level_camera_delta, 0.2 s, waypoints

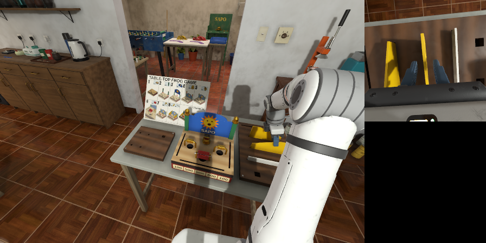R 460 523 488, 33 94 -10, -28 0 -96, 32. Base. Camera 603, 0 63 77, 100 0 0

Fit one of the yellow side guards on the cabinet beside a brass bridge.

R510526498499500500468 B500500500
